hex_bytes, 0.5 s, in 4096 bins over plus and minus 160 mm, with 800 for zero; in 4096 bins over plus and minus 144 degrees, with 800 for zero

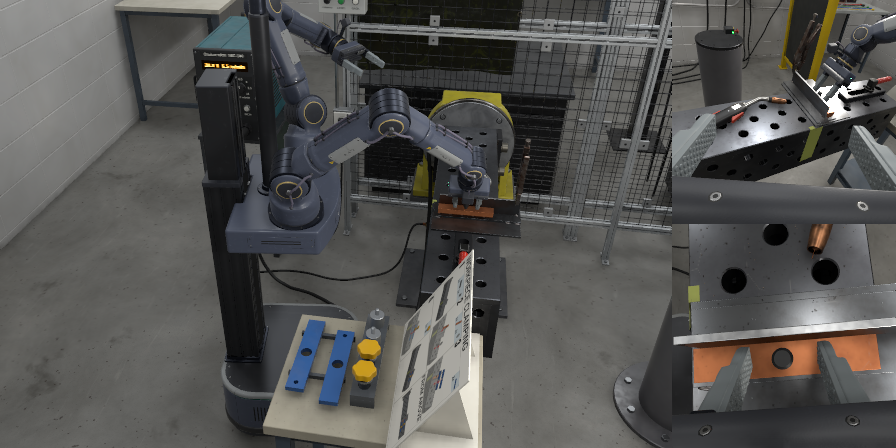R 366 1017 1639, 9 87 49, 98 1 -19, 54. L 98 751 2055, 73 30 -61, -63 -6 -78, 110. Base. Camera 1177, -1 55 83, 100 2 0

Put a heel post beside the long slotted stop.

7DB7555317E7806835B1D8007FC803800800800000800800800
